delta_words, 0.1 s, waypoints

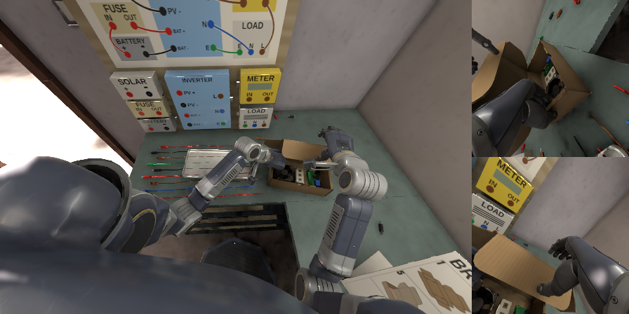R 305 442 352, 10 86 50, 18 -51 84, 70, tips 15 3 124, 21 87 125, 4 87 125, -12 88 121, -27 90 109. L 165 603 368, 8 91 41, -98 1 17, 4, tips 15 -37 124, 20 -55 124, 4 -56 125, -12 -56 122, -27 -53 109. Base. Head 20 55. Camera 665, 0 82 57, 100 0 0

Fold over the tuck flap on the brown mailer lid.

R right 5 down 14 away 20 tipnear 3 tipleft 1 close 7t500503500i500494500m500495500r500495500l500496500 L down 7 tipnear 1 close 4t508464481i500517492m501510495r500506498l500499500 B500500500 E498500
